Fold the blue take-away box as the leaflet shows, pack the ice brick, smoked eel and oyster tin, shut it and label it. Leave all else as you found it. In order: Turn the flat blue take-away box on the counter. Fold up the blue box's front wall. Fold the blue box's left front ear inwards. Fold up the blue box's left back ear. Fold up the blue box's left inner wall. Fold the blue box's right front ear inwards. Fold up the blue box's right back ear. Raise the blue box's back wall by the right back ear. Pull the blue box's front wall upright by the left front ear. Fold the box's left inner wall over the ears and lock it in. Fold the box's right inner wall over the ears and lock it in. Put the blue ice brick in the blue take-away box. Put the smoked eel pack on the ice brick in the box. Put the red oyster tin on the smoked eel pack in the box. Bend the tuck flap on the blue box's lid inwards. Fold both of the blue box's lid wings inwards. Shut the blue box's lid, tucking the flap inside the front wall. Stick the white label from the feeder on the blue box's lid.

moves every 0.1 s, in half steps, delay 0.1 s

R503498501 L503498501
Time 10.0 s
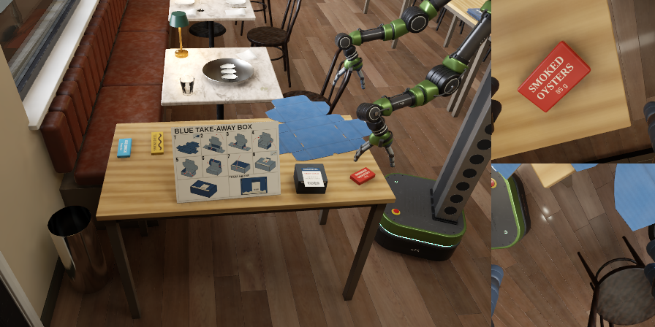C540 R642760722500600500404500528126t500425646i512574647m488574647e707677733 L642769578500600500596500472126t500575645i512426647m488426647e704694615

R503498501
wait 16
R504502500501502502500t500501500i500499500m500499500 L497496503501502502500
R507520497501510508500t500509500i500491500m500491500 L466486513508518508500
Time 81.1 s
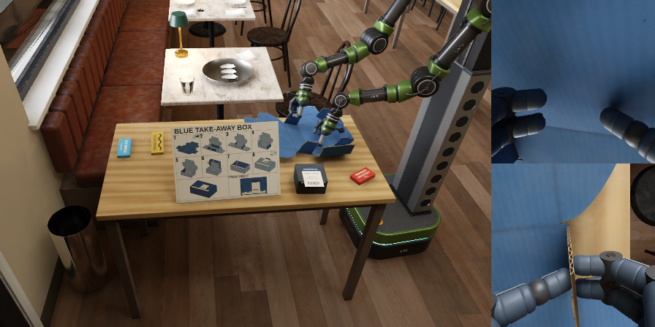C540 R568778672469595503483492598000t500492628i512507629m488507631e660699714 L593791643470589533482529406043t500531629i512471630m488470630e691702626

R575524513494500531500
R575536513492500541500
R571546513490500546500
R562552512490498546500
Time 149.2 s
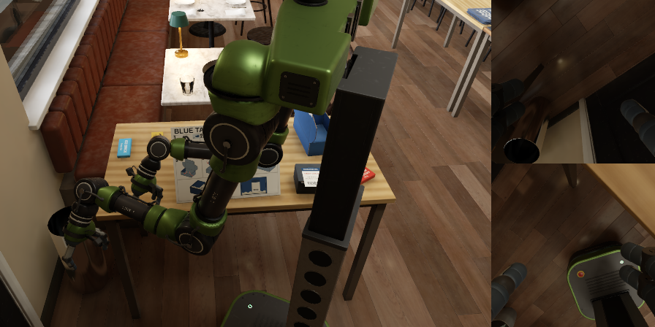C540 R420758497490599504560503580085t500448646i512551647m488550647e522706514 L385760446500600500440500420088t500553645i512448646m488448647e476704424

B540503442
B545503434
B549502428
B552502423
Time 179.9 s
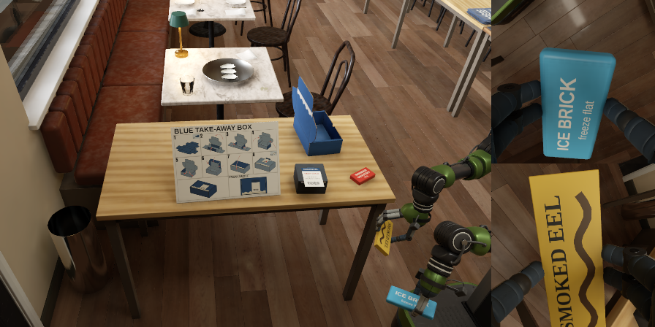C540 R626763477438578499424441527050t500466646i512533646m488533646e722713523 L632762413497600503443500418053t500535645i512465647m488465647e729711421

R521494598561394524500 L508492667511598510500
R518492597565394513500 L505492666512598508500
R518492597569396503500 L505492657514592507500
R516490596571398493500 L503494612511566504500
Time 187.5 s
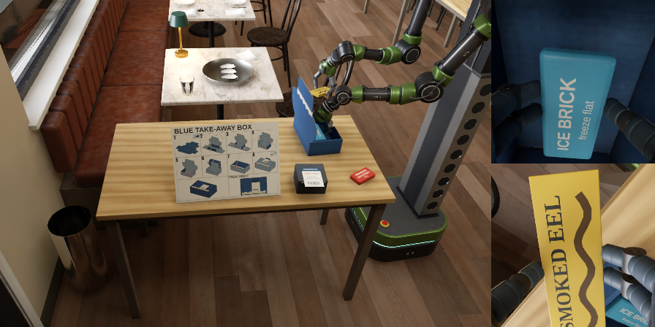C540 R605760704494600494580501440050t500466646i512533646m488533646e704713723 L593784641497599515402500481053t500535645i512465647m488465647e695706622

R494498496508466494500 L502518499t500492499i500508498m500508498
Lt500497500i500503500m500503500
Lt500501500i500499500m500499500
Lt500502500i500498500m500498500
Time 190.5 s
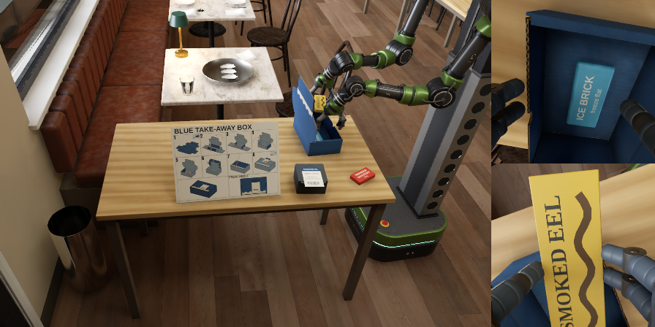C540 R599761675501600507600500491050t500466646i512533646m488533646e690711713 L605766631499599516404504471087t500553646i512448647m488448647e709711618

R480504360509460500500 L578524379504386465500
R483504368507462501500 L570530380500378470500
R490500406504474500500 L566532382493374475500
R498498451 L564532382487374480500
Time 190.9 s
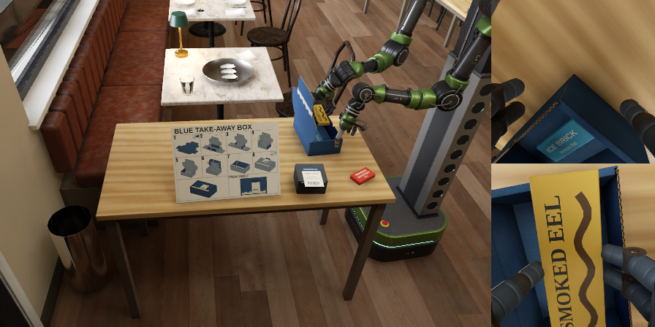C540 R595762652498599513599500513050t500466646i512533646m488533646e681706701 L618769611506597522438521424087t500553646i512448647m488448647e712712615

R502498484 L564532387480374485500
L561532390473374488500
L558532394467374490500
L554530400464382492500
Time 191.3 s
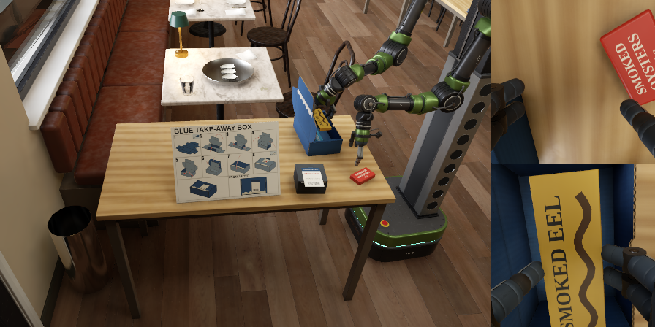C540 R594762645498599514598500519050t500466646i512533646m488533646e679704698 L628774592501599517506517402087t500553646i512448647m488448647e712711613

L540522426472416495500
R501498502
hold
L504498498497496499500
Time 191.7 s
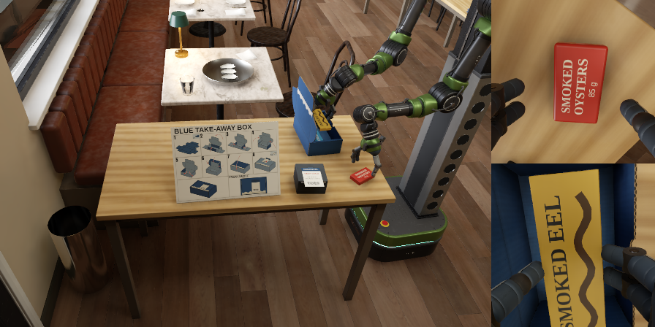C540 R594762645498599514598500519050t500466646i512533646m488533646e679704698 L635778578499600501556501417087t500553646i512448647m488448647e709711611

hold
hold
hold
R501498502
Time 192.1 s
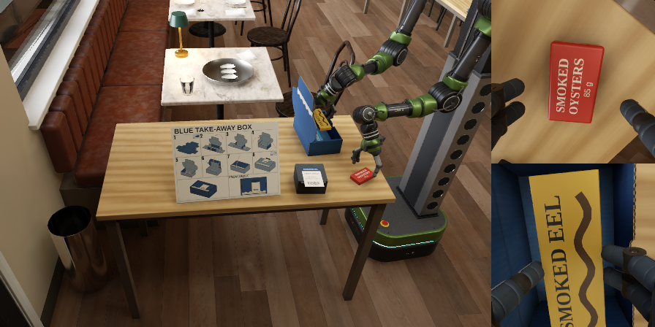C540 R594762645498599513598500519050t500466646i512533646m488533646e679704698 L635778578500600500557500418087t500553646i512448647m488448647e709711611

R499498503
L502498504
hold
hold
hold
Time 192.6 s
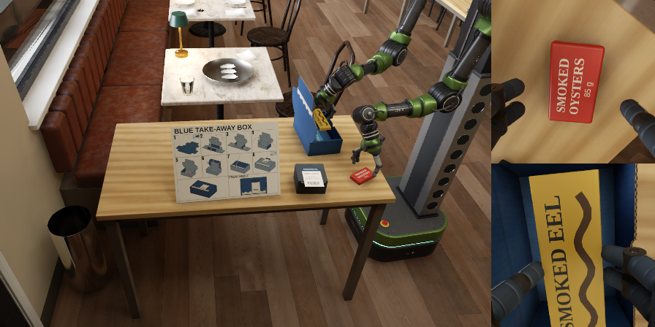C540 R594762646498599514598500519050t500466646i512533646m488533646e678704698 L635778578500600500557500418087t500553646i512448647m488448647e709711611

hold
R499534503 L503530501t500495500i500504500m500505500
R497572503 L503560501500502500500
R497602503 L503568501t500495500i500504500
R498606501 L500554500t500499500i500500499m500501500
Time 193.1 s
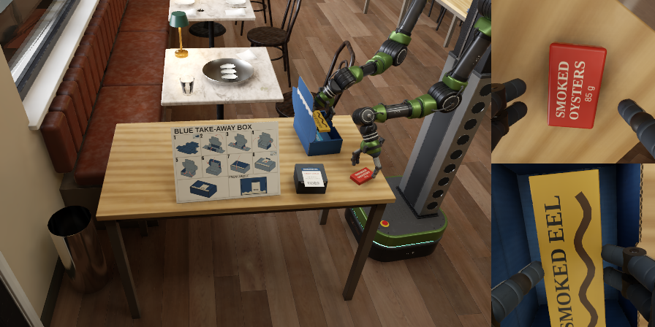C540 R593767646498599514598500519050t500466646i512533646m488533646e678704697 L635782578500600500557500418081t500549645i512451647m488451647e708711611

R501590502 L501530502t500496500i500503500m500503500
R501566502 Lt500499500m500502500
R503536503 Lt500496500i500503500m500503500
R503514501 Lt500501500m500501500
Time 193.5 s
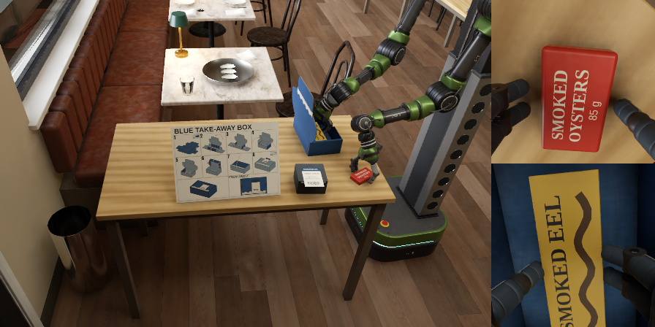C540 R593783646498599514598499519050t500466646i512533646m488533646e675702695 L635790578500600500557500418076t500546645i512453647m488454647e707710610

Rt500511498i500491498m500492499 L503498501t500501500
Lt500496500i500504500m500504500
Li500505500m500505500
Lt500495500i500505500m500505500
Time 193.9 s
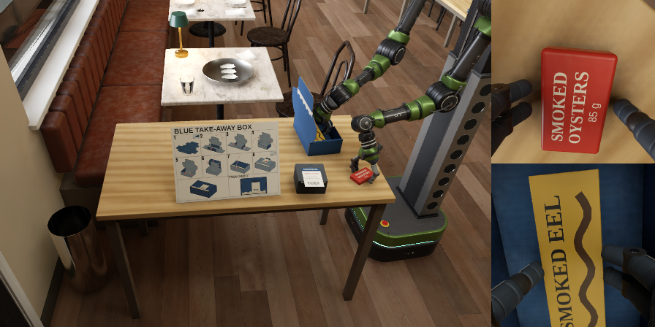C540 R593785646498599514598500519050t500466646i512533646m488533646e674702695 L635790578500600500557500418073t500546646i512455646m488455647e707710611

Lt500495500i500505500m500505500
Lt500495500i500505500m500505500
Lt500495500i500505500m500505500
Lt500495500i500505500m500505500
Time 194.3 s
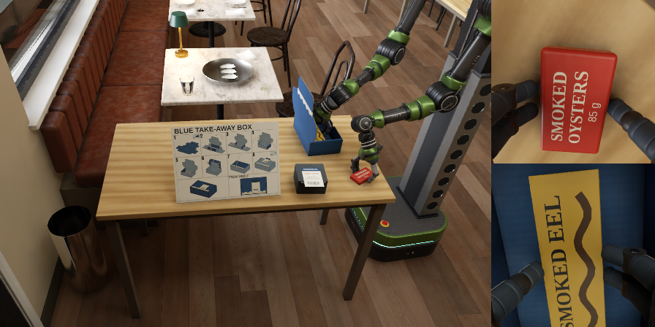C540 R593785646498599513598500519050t500466646i512533646m488533646e674702695 L635790578500600500557500418061t500539646i512461646m488461647e707710611

Lt500495500i500505500m500505500
Lt500499500i500501500m500501500
Lt500496499i500503499m500503499
Lt500491498i500506499m500506499
Lt500488498i500509499m500509499
Rt500508499i500493499m500494499 Lt500489498
Rt500503500i500498500m500498500 Lt500489498i500509499m500509499
Rt500499500i500501500m500501500
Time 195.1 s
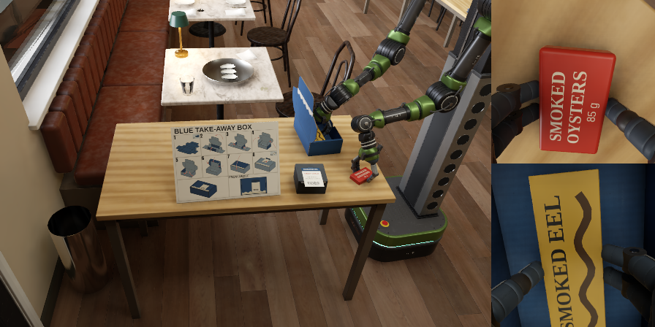C540 R593785646498599513598500519051t500465646i512533646m488533647e674702695 L635790578500600500557500418053t500535645i512465646m488465647e707710611

Rt500498500i500502500m500502500
Rt500497500i500503500m500503500
Rt500496500i500504500m500504500
Rt500494500i500506500m500506500
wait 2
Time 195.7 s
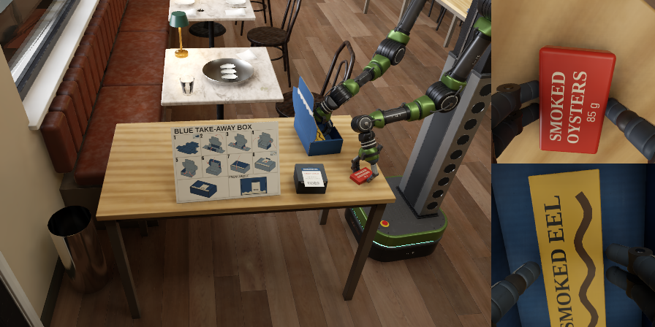C540 R593785646498599514598500519062t500460646i512539646m488539647e674702695 L635790578500600500557500418053t500535645i512465646m488465647e707710611

Ri500502500m500502500
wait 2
R501452506496514500500 L496450511500510500500
R501408517491530500500 L490406526500526500500
R505388550483556501500 L474388561500554500500
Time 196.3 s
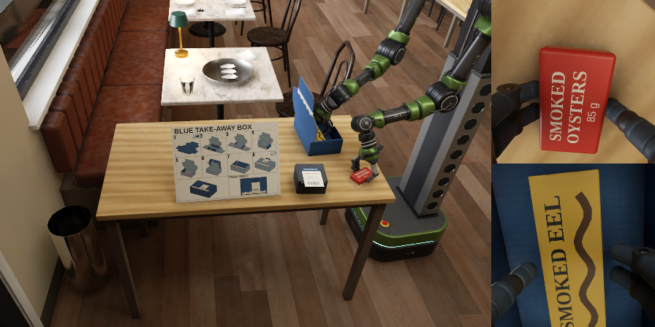C540 R593784646498599513598500518066t500458646i512541646m488541647e675702695 L635789578500600500556500417053t500535645i512465646m488465647e707710611

R513402588477578501500 L459402596500580500500
R517430624471594504500 L447428624498598501500
R516454641470600507500 L438446637498606501500
R516470650473602512500 L435458640500610500500
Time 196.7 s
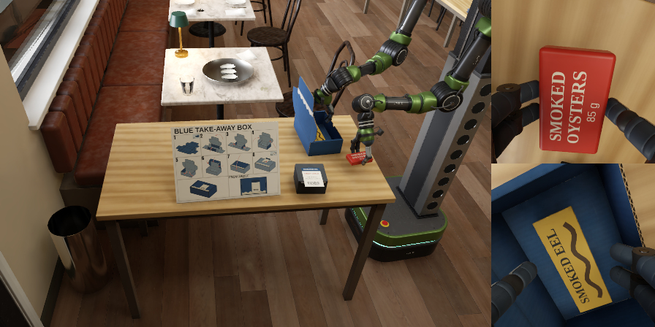C540 R594767656500600501598501480066t500458646i512541646m488541647e681707704 L629772591500600500520500402053t500535645i512465646m488465647e712711614

R518478651474602516500 L430464640500610500500
R520480651478602520500 L427468637500610500500
R521482648480602524500 L422472635501608502500
R521482648483602527500 L414478632503608501500
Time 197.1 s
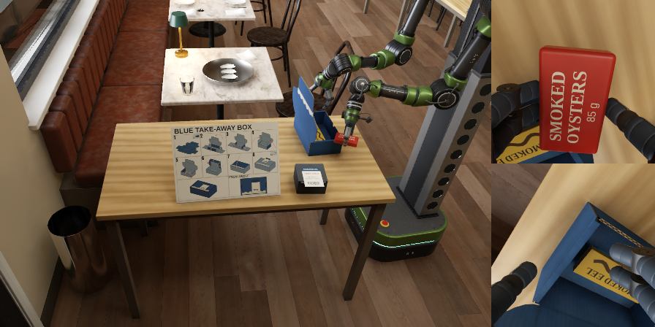C540 R597763681488599488571500429066t500458646i512541646m488541647e693712715 L618766614501600499459500409053t500535645i512465646m488465647e711711619

R520484640488596527500 L405482627503608501500
R514488601494568520500 L399486623503610501500
R507494556498538510500 L399488614503604501500
L426490580501574502500
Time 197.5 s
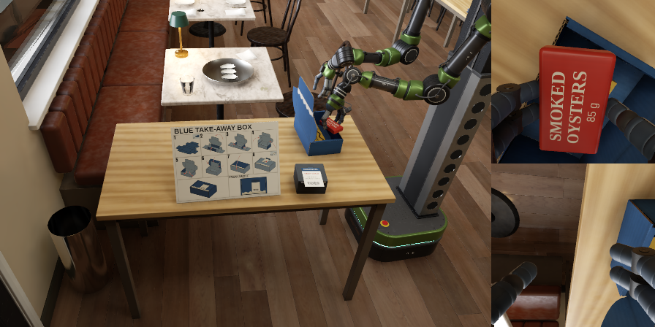C540 R600760703468594491525499403067t500458646i512541646m488541647e703713722 L603763636501600499413500451053t500535645i512465646m488465647e702709623

L460494544502540504500
hold
hold
L503496497503500501500
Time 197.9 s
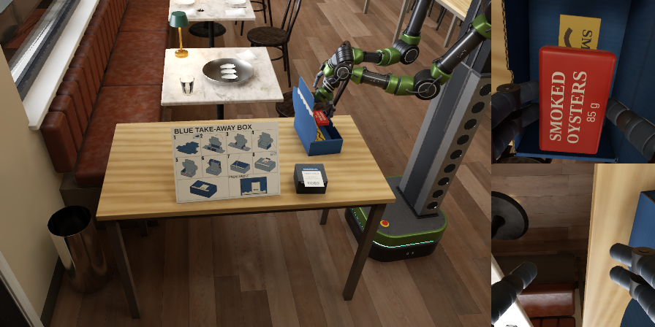C540 R599760706466594493518499402067t500458646i512541646m488541647e703713722 L594762646500600499402500481053t500535645i512465646m488465647e695706626

R504498498
hold
L500500500
hold
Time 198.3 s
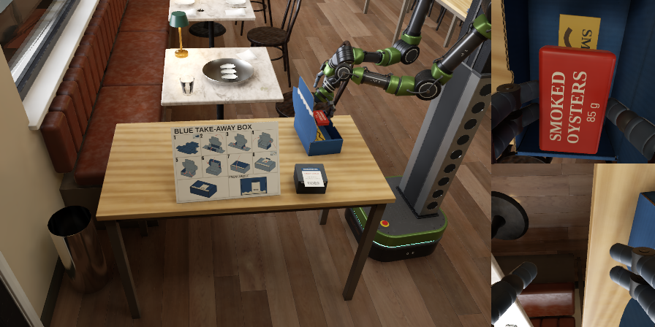C540 R600760706466594493519500402067t500458646i512541646m488541647e703713722 L594762646500600500402500482053t500535645i512465646m488465647e695706626

hold
R504498498
hold
R504498498
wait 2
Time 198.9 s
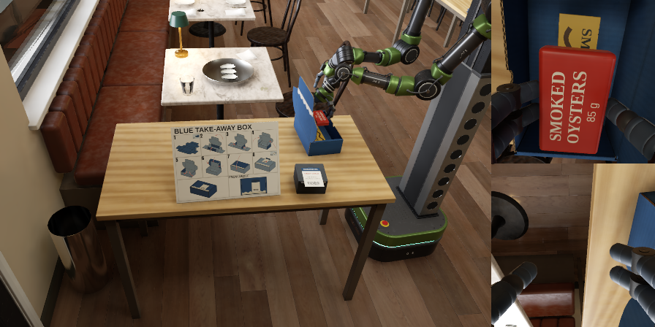C540 R600760706466594493519500402067t500458646i512541646m488541647e703713722 L594762646500600500402500481053t500535645i512465646m488465647e695706626

L502528499
L499558498
L501584497
L499588498500500500500
L502578499
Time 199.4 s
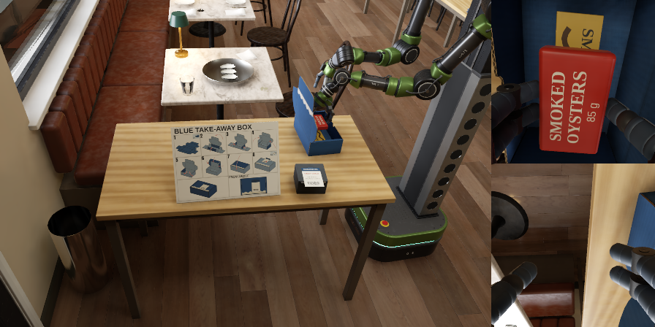C540 R600760706466594493519500402067t500458646i512541646m488541647e703713722 L593770646500600500402500481053t500535645i512465646m488465647e694705626

L502558499
R502498499 L503534501
Lt500492499i500507499m500507499
Lt500497500i500502500m500502500
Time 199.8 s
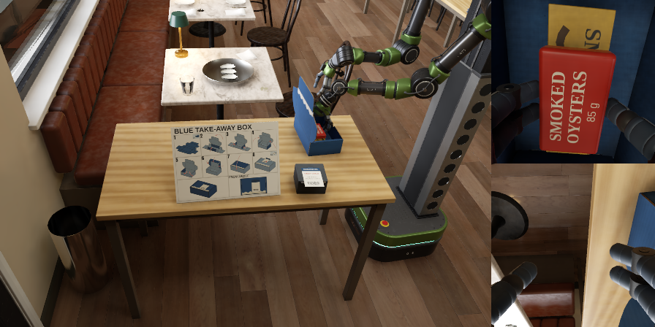C540 R600760706467594493519500402067t500458646i512541646m488541647e703713722 L593781646500600500402500481053t500535645i512465646m488465647e692704627

L504500498t500501500i500499500m500499500
Lt500502500i500498500m500498500
Lt500503500i500497500m500496500
Lt500504500i500495500m500495500
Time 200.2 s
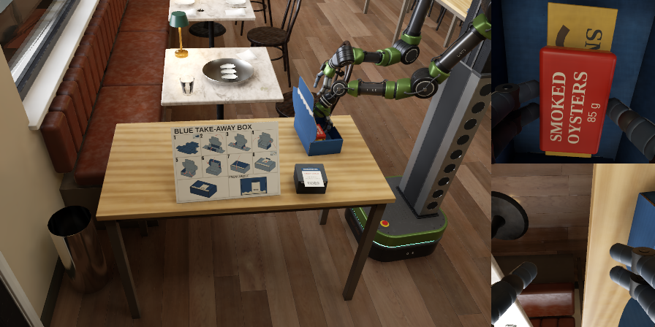C540 R600760706466594493519500402067t500458646i512541646m488541647e703713722 L593782646500600500402500481057t500537645i512463647m488463647e692704627

Lt500507500i500494500m500494500
Lt500505500
hold
hold
